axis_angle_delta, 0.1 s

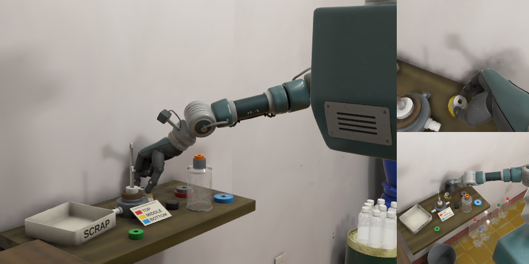R 652 12 36, -1 40 -92, 100 6 1, 11, tips 15 28 124, 15 64 125, 7 45 62, -10 42 56, -22 42 51. Base. Camera -334 798 412, 70 -69 -19, -70 -71 0

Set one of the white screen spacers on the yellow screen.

position: 0.0 0.0 -0.9; rotation: 0.26 -0.92 -0.28 0.1; gripper: 0.0; thumb: 0.1 0.5 -0.1; index: 0.1 -0.5 -0.1; middle: 0.0 0.0 0.1; ring: 0.0 0.0 0.0; little: 0.1 -0.1 0.1
base: 0.0 0.0 0.0
